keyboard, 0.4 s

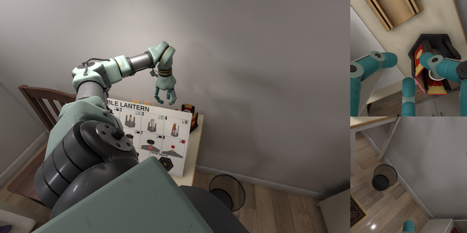R 441 298 -69, -21 52 83, 97 -2 26, 142, tips 0 -82 147, 71 41 147, -71 41 147. L -42 529 602, 1 100 -2, 24 1 97, 32, tips 0 24 146, 21 -13 147, -21 -12 146. Base. Head 52 47. Camera 715, 0 73 68, 100 0 0

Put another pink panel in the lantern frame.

L> a74 f27 w43 x1
